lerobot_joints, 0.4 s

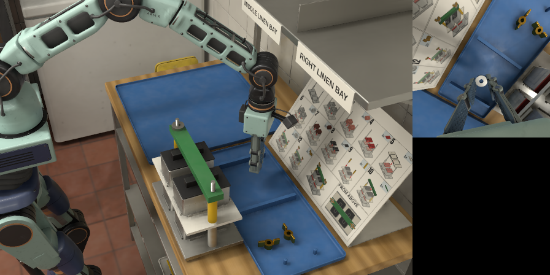R joints 21 53 -8 70 8 57 11, 590 -268 85, 1 0 -100, -66 -75 0, 29. Torso joints 421. Base. Camera 102 -1122 970, 29 72 -64, 93 -37 0
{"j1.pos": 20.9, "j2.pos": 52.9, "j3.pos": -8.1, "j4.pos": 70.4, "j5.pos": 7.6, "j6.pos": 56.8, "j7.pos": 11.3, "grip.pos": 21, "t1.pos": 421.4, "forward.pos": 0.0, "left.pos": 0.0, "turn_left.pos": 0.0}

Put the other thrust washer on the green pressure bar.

{"j1.pos": 28.0, "j2.pos": 44.1, "j3.pos": -9.3, "j4.pos": 75.8, "j5.pos": 7.1, "j6.pos": 60.9, "j7.pos": 4.8, "grip.pos": 18, "t1.pos": 421.3, "forward.pos": -0.1, "left.pos": 0.0, "turn_left.pos": 0.0}
